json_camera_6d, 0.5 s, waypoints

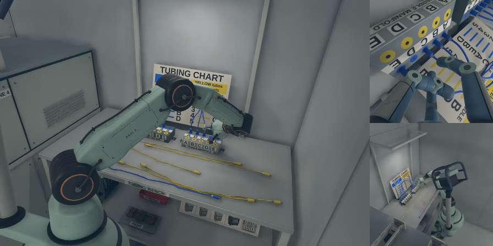R 122 38 1187, -42 14 90, -21 -98 5, 29, tips 0 28 102, 17 9 147, -17 10 147. Base. Camera 712, 4 -87 -49
{"arm": {"position": [0.122, 0.038, 1.187], "rotation": [-0.883, 0.167, -0.439, -0.210, -0.976, 0.051], "gripper": 0.029, "thumb": [0.000, 0.028, 0.102], "index": [0.017, 0.009, 0.147], "middle": [-0.017, 0.010, 0.147]}, "base": [0.000, 0.000, 0.000]}

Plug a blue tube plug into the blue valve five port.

{"arm": {"position": [0.095, 0.059, 1.115], "rotation": [-0.898, -0.067, -0.435, -0.007, -0.986, 0.167], "gripper": 0.028, "thumb": [0.000, 0.028, 0.102], "index": [0.017, 0.009, 0.147], "middle": [-0.017, 0.010, 0.147]}, "base": [0.000, 0.000, 0.000]}
